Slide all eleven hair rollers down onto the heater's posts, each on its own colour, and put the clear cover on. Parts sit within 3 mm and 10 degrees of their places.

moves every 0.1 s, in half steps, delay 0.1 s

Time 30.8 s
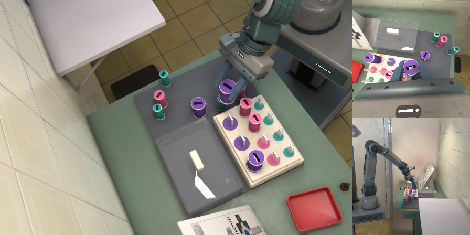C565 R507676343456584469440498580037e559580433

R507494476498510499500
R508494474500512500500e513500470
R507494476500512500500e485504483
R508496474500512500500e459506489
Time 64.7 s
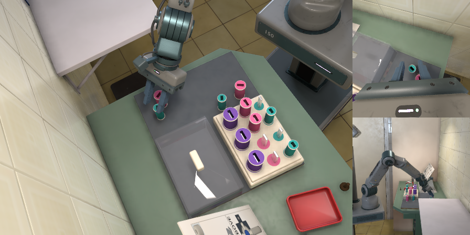C565 R461694346464582455422499562035e519599437

R500524500
R500534500
R500538500
R500532500
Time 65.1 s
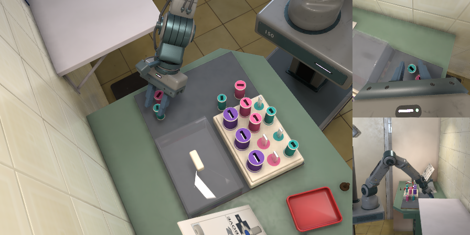C565 R460700346463581455422499562035e519599433

R502522501
R501512503
hold
hold
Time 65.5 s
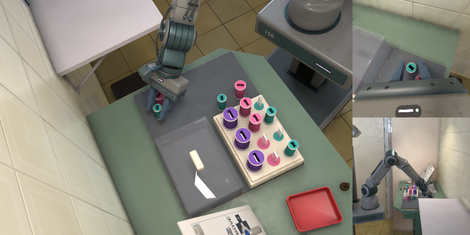C565 R461704346463581455422499562035e518599429

hold
R500498500500500500465
hold
R500500500
hold
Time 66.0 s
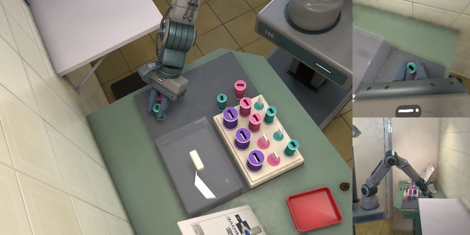C565 R460704346463581455422499562023e518599429

R501494498
R501480498
R511456498
R529432493500498500500
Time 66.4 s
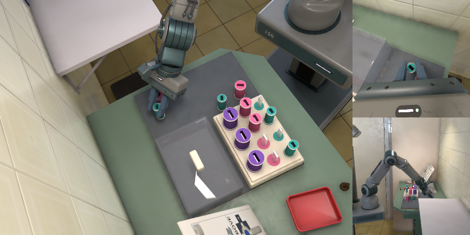C565 R461701346463581455422499562023e519599431

R549422485500496500500
R568426479500492500500
R585438476500488500500
R594448472498486499500
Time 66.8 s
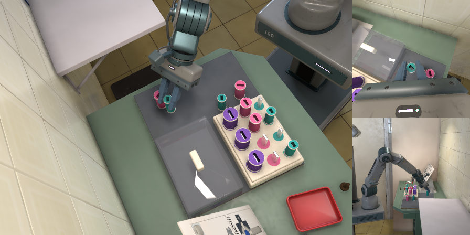C565 R473685343465581453419499559023e527594437

R598456470498486499500
R601464470500486500500
R605468467500486500500
R605472467500486500500
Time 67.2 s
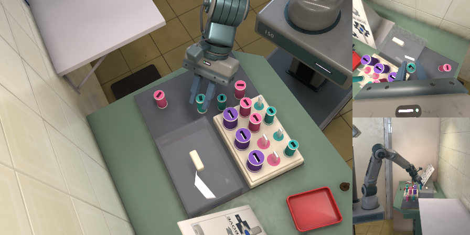C565 R495676336469581450414499550023e538587438

R604478469501486498500
R606484469501486498500
R605492467498486499500
R605506467498486499500
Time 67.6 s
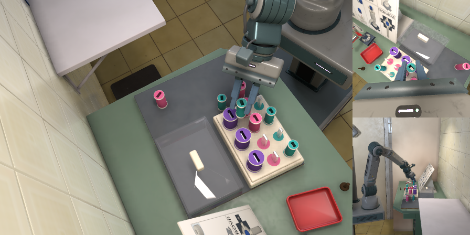C565 R518672329475581447409499541023e547584437

R593518474500486500500
R575530479500486500500
R551534486501488498500
R528528490501490498500
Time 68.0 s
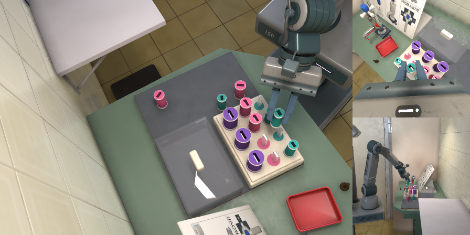C565 R536677324480581445405499532023e556581430

R512516496
R503506499
hold
R500500500
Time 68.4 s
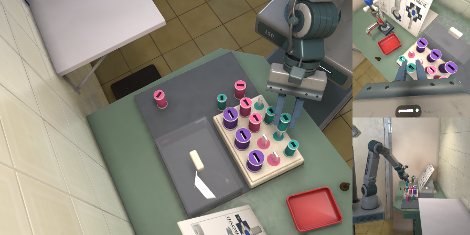C565 R539680323483581445404499529023e557580427

hold
R500502500
R500506500
R500512500499500502500
R500516500
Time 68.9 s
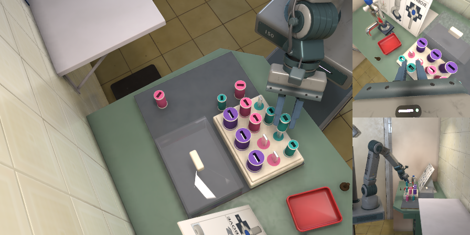C565 R539680323483581445404499529023e557580426

R501522498
R498530499
R500532500
R500528500
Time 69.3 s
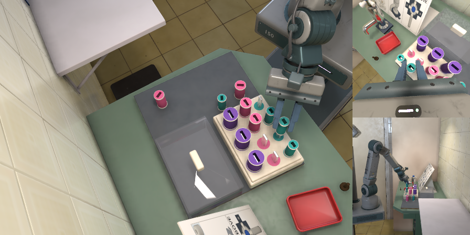C565 R539685323482581444404499529023e561580421

R499524502
R499524502
R502520501
R500516500e519502479
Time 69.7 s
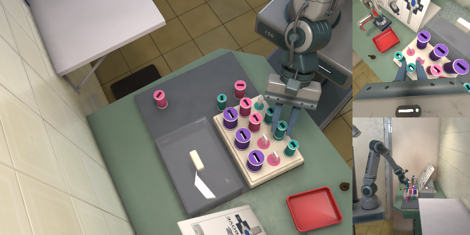C565 R539691323482581444404499529023e564580415

R499512502e524500480
R500508500e523500484
Re514500490
hold
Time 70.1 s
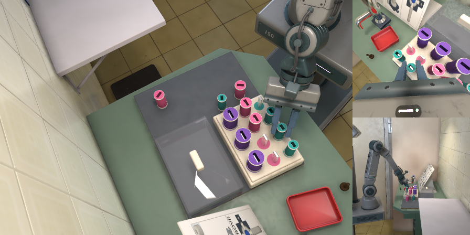C565 R539693323482581444404499529023e569580411

hold
hold
R499504502501500498510
hold
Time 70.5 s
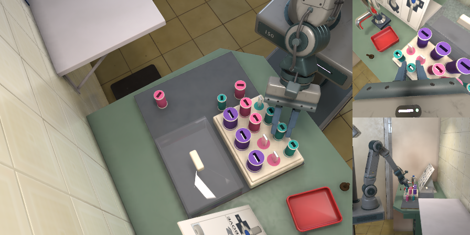C565 R539693323482581444404499529023e569580411

hold
hold
hold
R500498500e487500505
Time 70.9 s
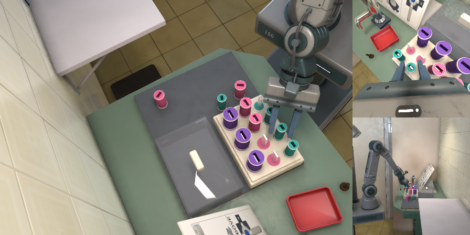C565 R539693323482581444404499529033e569580411

R500494500e477500513
R497488501e475498519
R500486500e482498519
R500488500e489500517
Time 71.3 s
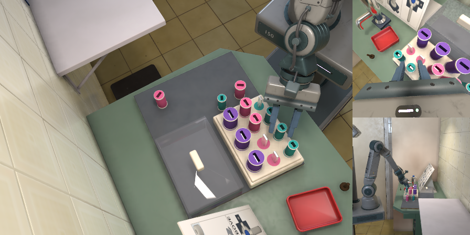C565 R539691323482581444404499529033e564580414

R501490498e492500512
R501490498e492500512
R500484500e493498517
R496476502e493498524
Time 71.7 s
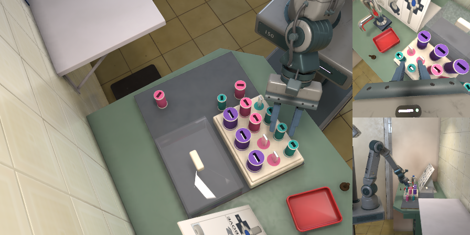C565 R539689323482581444404499529033e563580417

R496470502498502499500e491498530
R497468501e489500531
R497468501500502500500e486500531
R480464508500508500500e478502539
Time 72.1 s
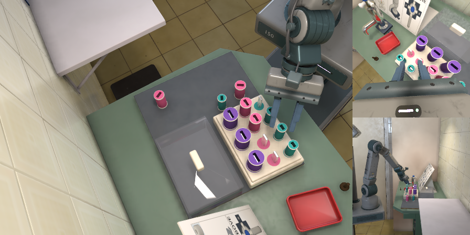C565 R538683323482581444405499530033e561580422

R453456519500518500500e476504549
R428460531500526500500e484504545
R411476538500530500500e496500527
R402494540500532500500
